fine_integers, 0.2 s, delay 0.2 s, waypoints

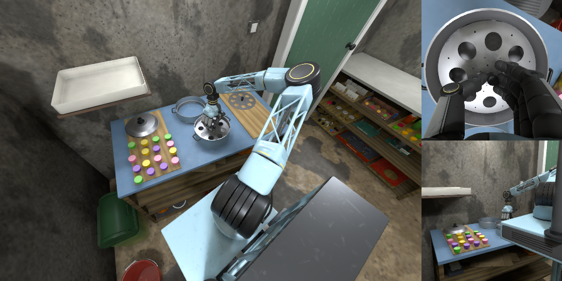R 584 -310 97, -15 11 -98, -4 99 12, 18, tips 0 -20 175, 30 14 177, 0 21 179, -30 14 176. Camera -1 157 924, 48 -37 -80, -61 -79 0
58407,-30977,9712,760,-29853,-1764,1795,0,-2020,17538,3034,1443,17658,0,2105,17898,-3034,1439,17648

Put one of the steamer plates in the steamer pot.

58462,-30981,9962,761,-29700,-1694,4025,0,-3304,17544,3034,2960,17767,0,3228,17795,-3034,2956,17757
